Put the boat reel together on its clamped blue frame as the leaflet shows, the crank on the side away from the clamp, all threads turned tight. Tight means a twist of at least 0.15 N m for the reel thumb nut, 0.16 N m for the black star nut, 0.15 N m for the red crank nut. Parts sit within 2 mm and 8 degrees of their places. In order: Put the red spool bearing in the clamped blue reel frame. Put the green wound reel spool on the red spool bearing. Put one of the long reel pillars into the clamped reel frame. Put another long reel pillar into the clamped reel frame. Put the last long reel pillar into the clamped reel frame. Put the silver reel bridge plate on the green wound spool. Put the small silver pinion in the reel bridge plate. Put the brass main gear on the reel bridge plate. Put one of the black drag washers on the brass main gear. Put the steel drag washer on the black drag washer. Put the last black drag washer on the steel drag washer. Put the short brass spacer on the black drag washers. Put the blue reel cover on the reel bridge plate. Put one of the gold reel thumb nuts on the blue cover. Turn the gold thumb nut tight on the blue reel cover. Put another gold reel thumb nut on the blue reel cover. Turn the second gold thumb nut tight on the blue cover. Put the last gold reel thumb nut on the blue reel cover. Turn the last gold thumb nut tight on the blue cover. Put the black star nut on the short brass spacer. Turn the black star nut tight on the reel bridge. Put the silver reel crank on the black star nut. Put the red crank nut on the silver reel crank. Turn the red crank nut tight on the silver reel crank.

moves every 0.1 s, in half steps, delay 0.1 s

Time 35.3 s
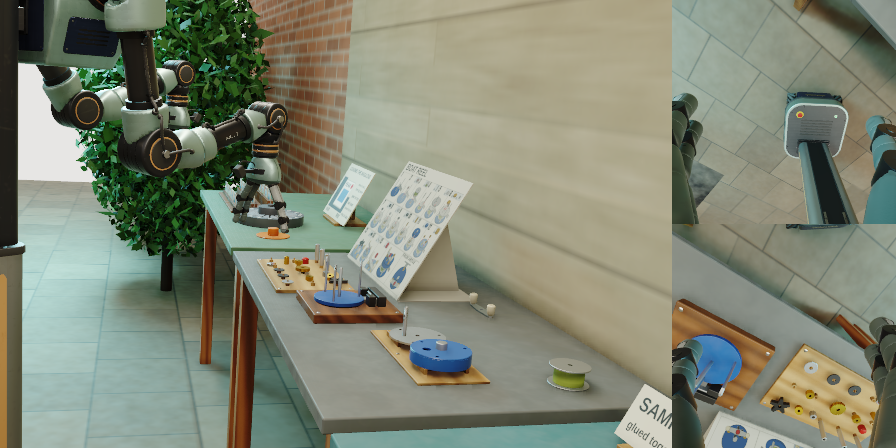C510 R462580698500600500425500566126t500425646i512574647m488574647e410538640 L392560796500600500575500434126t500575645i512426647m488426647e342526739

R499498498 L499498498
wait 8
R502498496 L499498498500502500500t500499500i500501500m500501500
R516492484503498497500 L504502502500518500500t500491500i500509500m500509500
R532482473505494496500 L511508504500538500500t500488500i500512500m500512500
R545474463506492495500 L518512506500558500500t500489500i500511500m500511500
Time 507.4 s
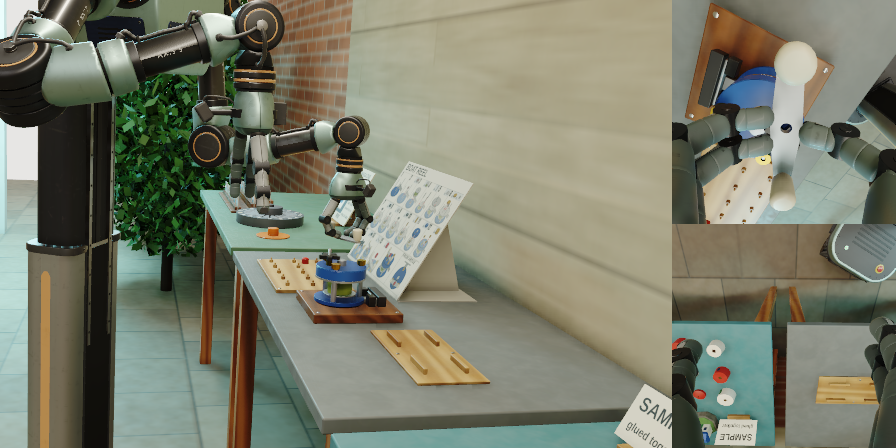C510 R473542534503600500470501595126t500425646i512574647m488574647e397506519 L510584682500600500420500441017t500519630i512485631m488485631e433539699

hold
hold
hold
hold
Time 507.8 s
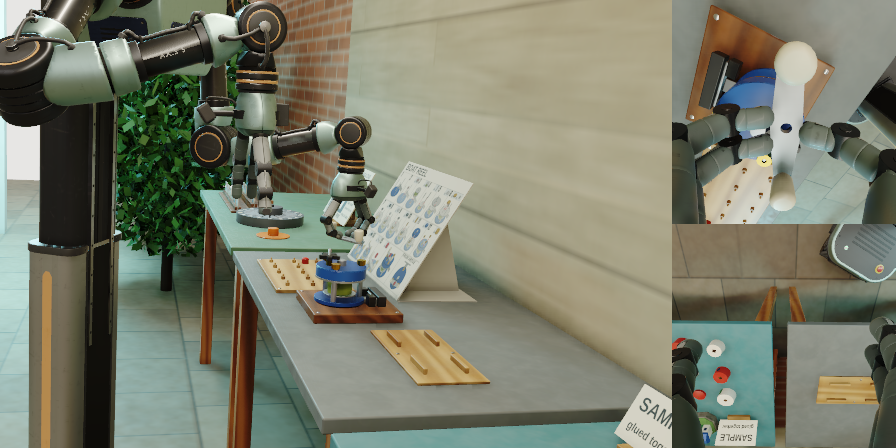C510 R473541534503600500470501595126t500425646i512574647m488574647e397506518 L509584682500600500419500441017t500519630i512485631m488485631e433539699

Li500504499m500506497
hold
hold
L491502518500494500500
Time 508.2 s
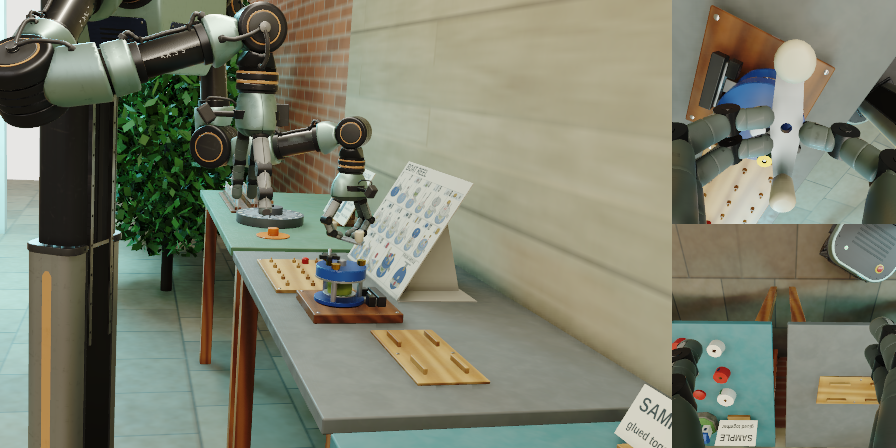C510 R473542534503600500470501595126t500425646i512574647m488574647e397506519 L510584682500600500419500441017t500519630i512485631m488485631e433539699

L484510537500486500500
L479518559500478500500
L474522573499472498500
L476520569499474498500
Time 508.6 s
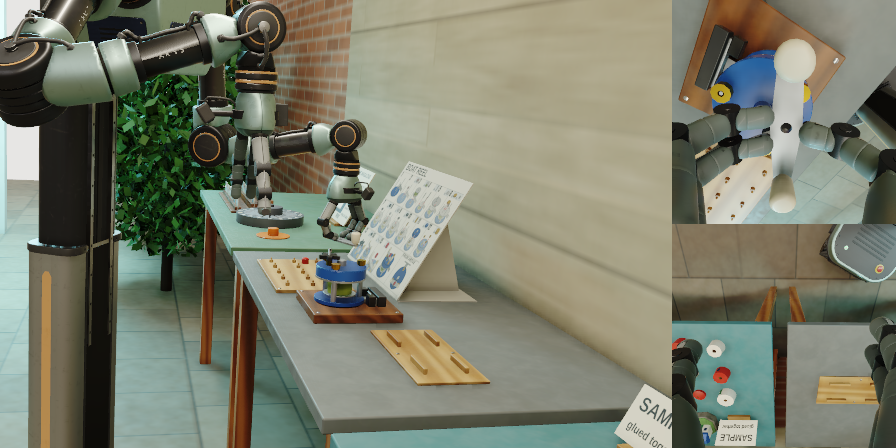C510 R473542534503600500470501595126t500425646i512574647m488574647e397506518 L507587690500600500427500432017t500519630i512485631m488485631e431539707

L482516554500480500500
L490508529500488500500
hold
L497498500
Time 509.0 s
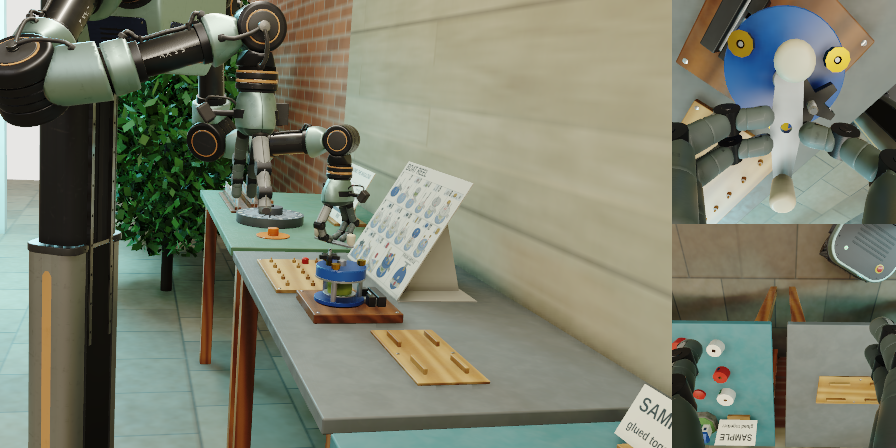C510 R473541534503600500470501595126t500425646i512574647m488574647e397506519 L504590699500600500436500423017t500519630i512485631m488485631e428536721

hold
hold
L495502494
L492506484498498501500
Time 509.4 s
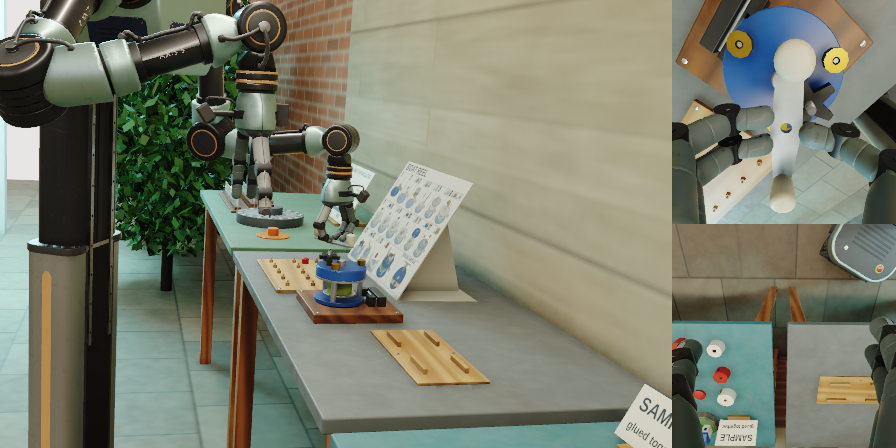C510 R473542534503600500470501595126t500425646i512574647m488574647e397506519 L504590699500600500436500423017t500519630i512485631m488485631e427536721

L488508476
L489506478
L492508484
L495514494
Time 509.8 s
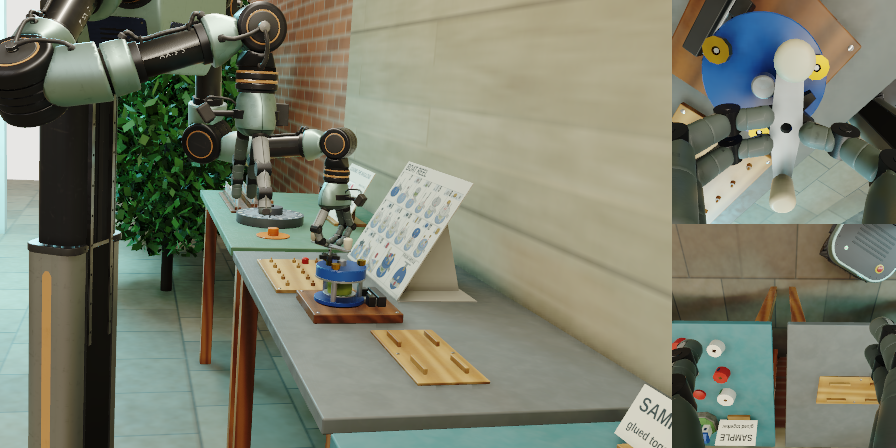C510 R473542534503600500470501595126t500425646i512574647m488574647e397506519 L502591694499600500437499423017t500519630i512485631m488485631e426538716

L496520501
L498524504
L497518503
hold
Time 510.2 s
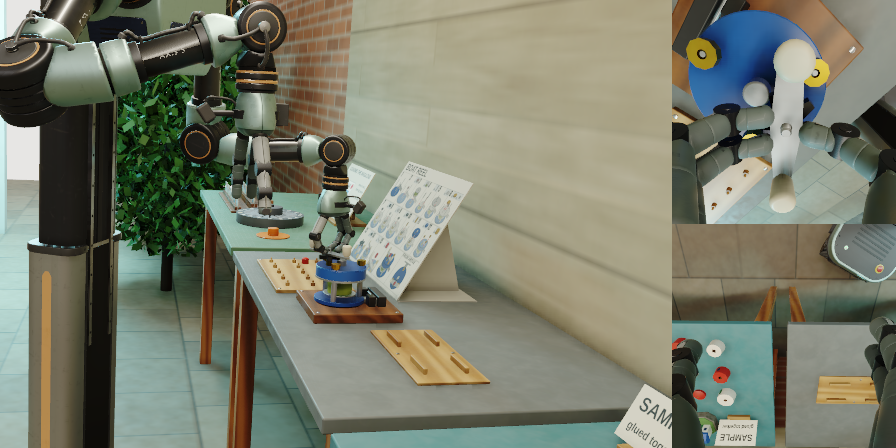C510 R473542534503600500470501595126t500425646i512574647m488574647e397506519 L502596694499600499437499423017t500519630i512485631m488485631e425538714

hold
Lm500505498
L497502503500500503500t500497498i500502499m500503499
Lt500501500i500500501m500500501
Lt500502500i500498500m500498500
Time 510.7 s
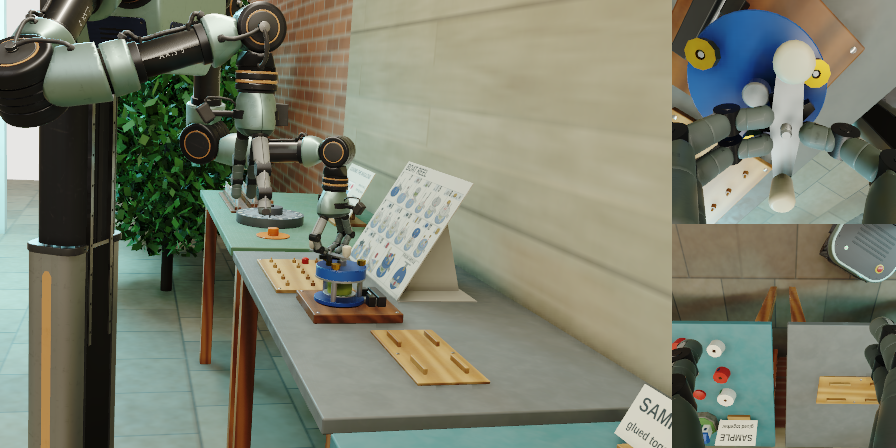C510 R473542534503600500470501595126t500425646i512574647m488574647e397506519 L502596694499600499437499423017t500519630i512485631m488485631e425538714

Lt500503500i500497500m500497500
Lt500505500i500495500m500495500
Li500494500m500494500
Lt500501500m500496500
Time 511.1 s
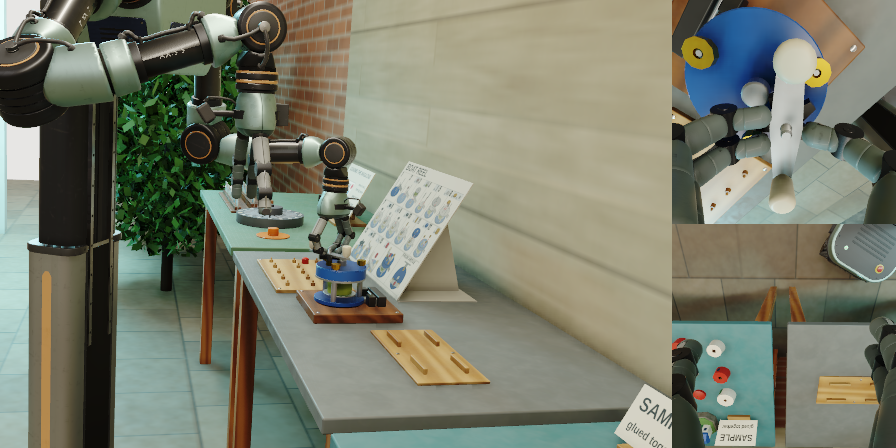C510 R473542534503600500470501595126t500425646i512574647m488574647e397506519 L502596694498600500437499423022t500522630i512483631m488483631e425538714

hold
hold
Lt500499500
L500480500
L498452501500500497500
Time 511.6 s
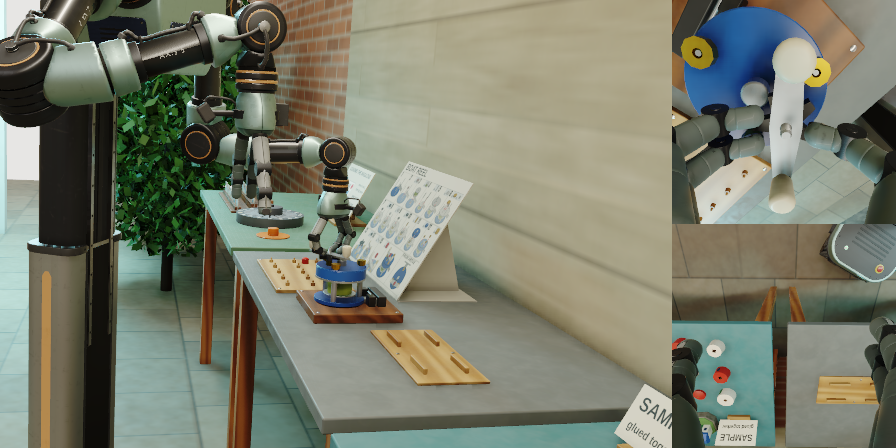C510 R473542534503600500470501595126t500425646i512574647m488574647e397506519 L502596694498600500437499423028t500523630i512478631m488479631e425538714

L500434503
L497432503
L498450501
L500476500500500500500
